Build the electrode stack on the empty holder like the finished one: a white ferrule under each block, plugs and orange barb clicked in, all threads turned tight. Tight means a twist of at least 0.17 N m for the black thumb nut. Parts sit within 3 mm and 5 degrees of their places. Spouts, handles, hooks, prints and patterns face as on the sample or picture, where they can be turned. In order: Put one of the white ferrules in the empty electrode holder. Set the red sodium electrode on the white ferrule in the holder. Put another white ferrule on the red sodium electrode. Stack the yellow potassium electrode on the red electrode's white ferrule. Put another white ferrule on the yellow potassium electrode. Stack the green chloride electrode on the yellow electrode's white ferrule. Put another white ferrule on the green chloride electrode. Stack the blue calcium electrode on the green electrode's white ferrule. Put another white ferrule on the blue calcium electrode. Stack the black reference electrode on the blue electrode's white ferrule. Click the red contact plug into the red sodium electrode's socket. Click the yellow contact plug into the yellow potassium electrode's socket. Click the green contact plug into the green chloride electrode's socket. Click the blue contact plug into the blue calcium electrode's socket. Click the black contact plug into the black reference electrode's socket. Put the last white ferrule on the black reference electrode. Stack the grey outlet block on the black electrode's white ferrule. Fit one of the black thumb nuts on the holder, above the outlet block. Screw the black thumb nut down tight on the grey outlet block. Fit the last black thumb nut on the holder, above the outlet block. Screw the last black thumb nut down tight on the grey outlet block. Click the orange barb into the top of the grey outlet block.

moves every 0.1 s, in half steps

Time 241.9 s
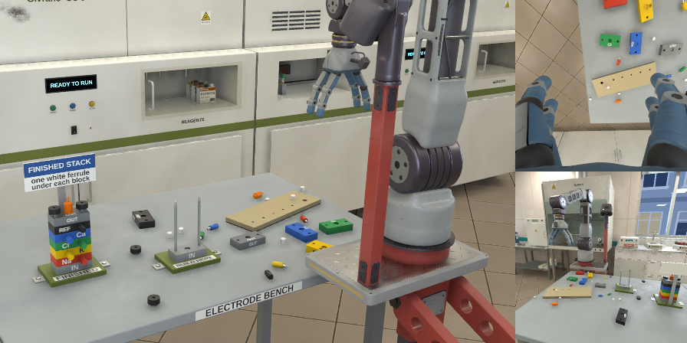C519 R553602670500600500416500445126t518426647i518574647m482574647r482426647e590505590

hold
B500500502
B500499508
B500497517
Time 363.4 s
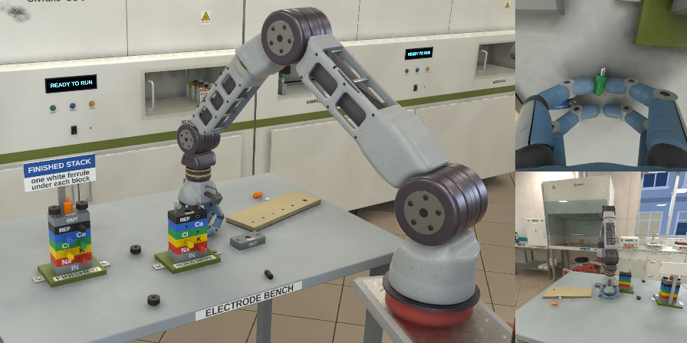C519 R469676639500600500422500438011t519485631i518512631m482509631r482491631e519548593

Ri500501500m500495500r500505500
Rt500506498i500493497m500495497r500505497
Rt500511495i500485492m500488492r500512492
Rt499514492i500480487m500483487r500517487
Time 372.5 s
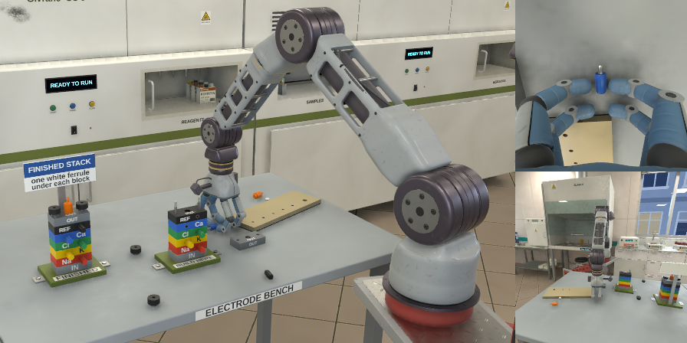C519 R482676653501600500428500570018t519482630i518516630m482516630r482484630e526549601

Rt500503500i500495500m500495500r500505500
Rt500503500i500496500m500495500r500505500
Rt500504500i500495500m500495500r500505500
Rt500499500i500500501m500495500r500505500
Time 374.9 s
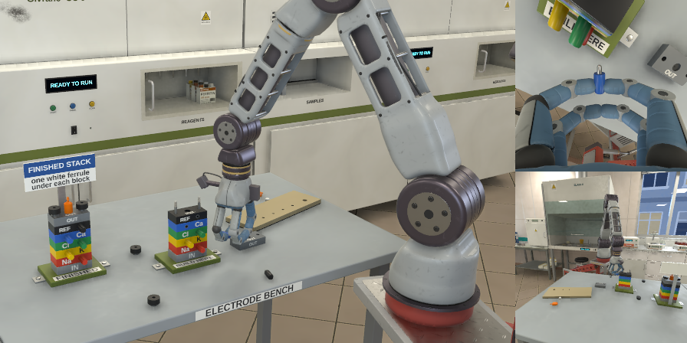C519 R492659593500600500546499589007t519488630i518510630m482506629r482494629e537520566

R502486370498586500500
R487486387498574500500
R471486416498556500500
R445488475498534500500
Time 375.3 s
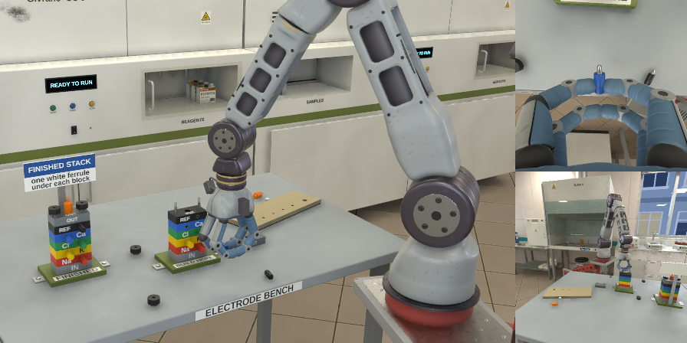C519 R489656572500600500582500558007t519488630i518510630m482506629r482494629e539516553

R430490530498516500500
R430496564
R444498569
R461500554
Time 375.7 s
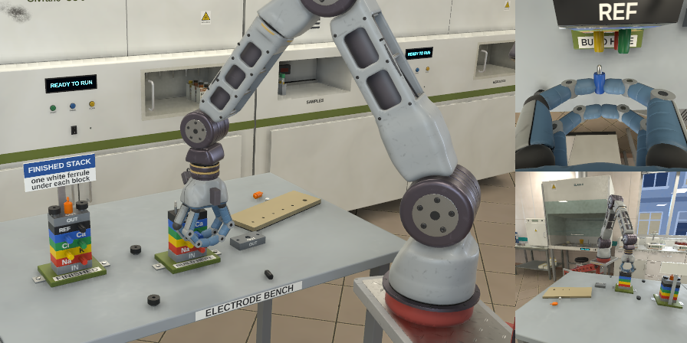C519 R475655584500600499584500554007t519488630i518510630m482506629r482494629e531521558

R476500535
R489500515
hold
hold
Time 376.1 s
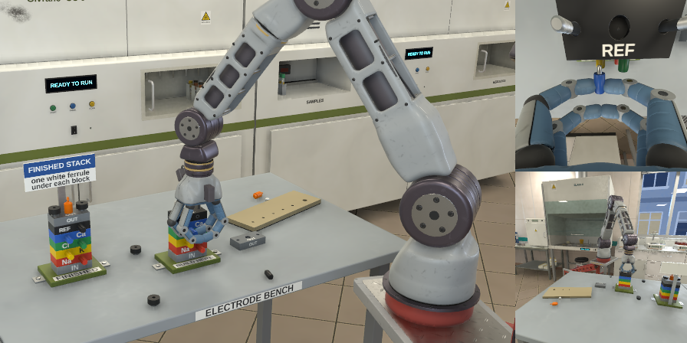C519 R473655587500600499584500555007t519488630i518510630m482506629r482494629e529522560

R497498510504498502500t499514491i501479486m500482486r500519486
R493498520504496502500t499517488i501475482m500477482r500523482
R491500521502496502500i501474481m500477482r500523482
R491502515t500518488i501473481r500524482
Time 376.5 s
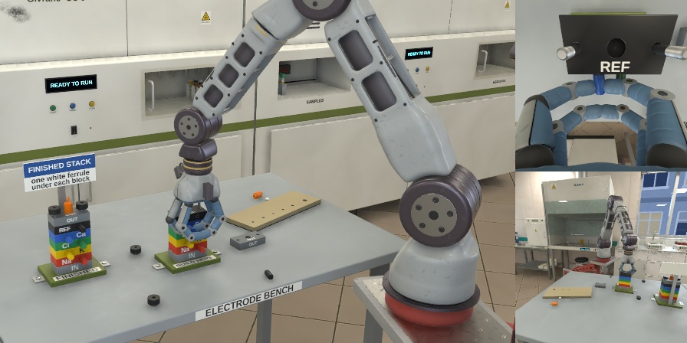C519 R472655590499600501583500556006t518488630i518510630m482505629r482495629e529523561

R491500513t501518488m500477482
R489500515
R489498513
R491498512
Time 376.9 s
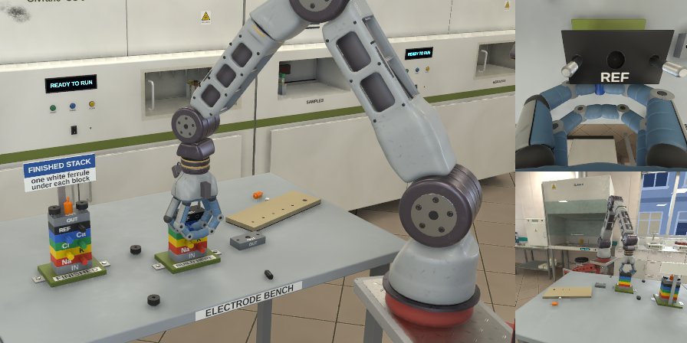C519 R471655592499600501582500557006t519488630i518510630m482505629r482495629e528524562

R493498512
R493500510
R498500502
R502498496
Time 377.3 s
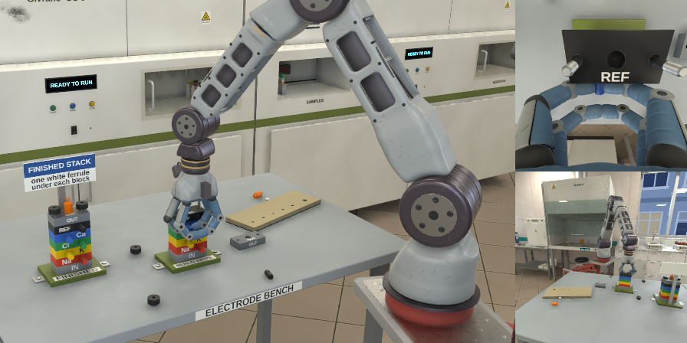C519 R471655592499600501582500557006t519488630i518509630m482505629r482495629e528524562

R504498496
R502500498500500500500
hold
hold
